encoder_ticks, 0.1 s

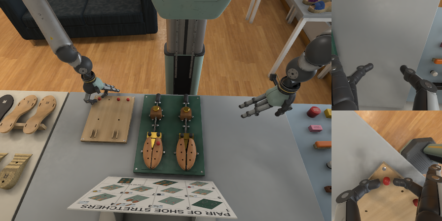R joints 67 89 -124 120 -37 -25 -27, 225 -435 0, 0 0 -100, -71 71 0, 25, tips 0 -22 129, 23 96 135, 0 20 130, -23 101 130. L joints 101 66 -125 126 -67 -11 58, 373 324 137, 0 0 -100, -2 100 0, 62, tips 0 41 145, 23 -102 129, 0 -39 146, -23 -102 129. Torso joints 901. Base. Camera 814 -42 775, -57 -5 -82, -5 100 -2
2814,3056,632,3409,1631,1761,1745,25,0,-22,129,23,96,135,0,20,130,-23,101,130,3193,2801,626,3486,1290,1923,2704,62,0,41,145,23,-102,129,0,-39,146,-23,-102,129,901,0,0,2048

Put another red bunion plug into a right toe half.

2814,3056,632,3408,1630,1763,1745,16,0,-18,129,23,102,129,0,16,131,-23,102,129,3194,2801,626,3486,1289,1923,2705,63,0,41,145,23,-103,129,0,-39,147,-23,-102,130,900,0,0,2048
